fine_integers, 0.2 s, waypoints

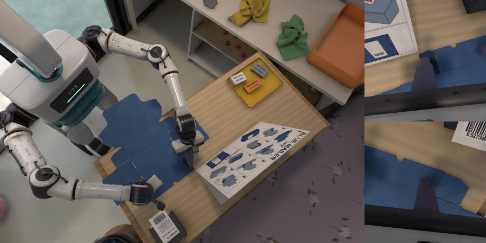R 625 -115 28, 7 18 -98, -18 -96 -19, 0. L 691 62 63, 36 -31 -88, -47 -88 12, 0. Base. Camera 698 -98 1113, -14 27 -95, 82 57 5
62459,-11523,2763,-29380,2759,-720,0,69120,6155,6333,27659,-6489,6383,0,0,0,0

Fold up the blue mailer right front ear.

62447,-11504,2186,-29390,2726,-677,0,68323,4191,4237,27513,-6607,6327,14,-29,5,2
